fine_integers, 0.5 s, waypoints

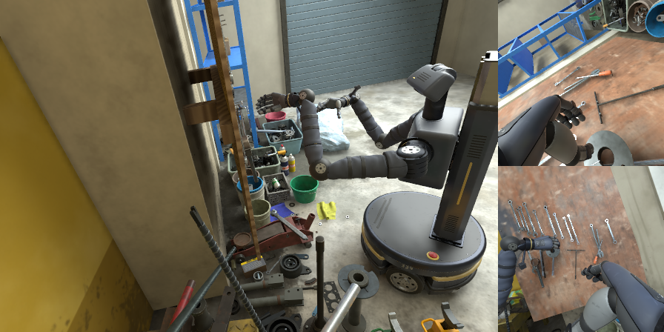R 532 -108 745, -12 93 -34, 87 27 42, 96, tips 15 -12 123, 21 106 124, 4 106 125, -13 107 122, -28 104 102. L 702 280 886, 70 69 -19, -68 72 10, 40, tips 14 -19 125, 21 -74 126, 4 -74 126, -13 -75 122, -27 -77 109. Camera -39 1272 1370, 56 -64 -53, -80 -58 -14
53223,-10794,74490,-10014,-18861,-12210,9600,1493,-1201,12307,2112,10563,12425,394,10632,12533,-1255,10667,12163,-2815,10435,10223,70165,27953,88635,-5993,17046,6357,4017,1435,-1909,12466,2118,-7440,12551,381,-7414,12568,-1258,-7464,12164,-2749,-7723,10881

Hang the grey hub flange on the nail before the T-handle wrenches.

53223,-10801,74498,-10017,-18858,-12212,9600,1492,-1200,12307,2112,10562,12425,393,10631,12533,-1256,10666,12164,-2815,10434,10224,66439,24255,89459,-6031,17080,6375,4002,1468,-1943,12471,2115,-7445,12549,379,-7394,12571,-1248,-7446,12138,-2740,-7730,10877
